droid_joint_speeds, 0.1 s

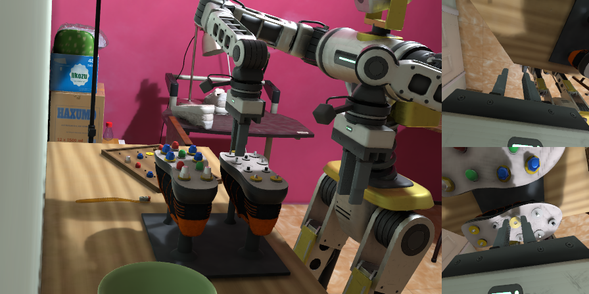R joints 102 16 -103 108 -81 78 -84, 359 -7 1003, 0 -1 -100, -12 -99 1, 23. L joints 46 83 -34 123 -88 103 30, 330 359 1047, 0 0 -100, -14 -99 0, 30. Torso joints 460. Base. Camera 892 1043 1350, -41 -87 -28, -91 39 12

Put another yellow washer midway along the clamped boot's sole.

[0.00, 0.00, 0.00, 0.00, 0.00, 0.00, 0.00, 0.81, 0.00, 0.00, 0.00, 0.00, 0.00, 0.00, 0.00, 0.72, 0.000, 0.000, 0.000, 0.00]
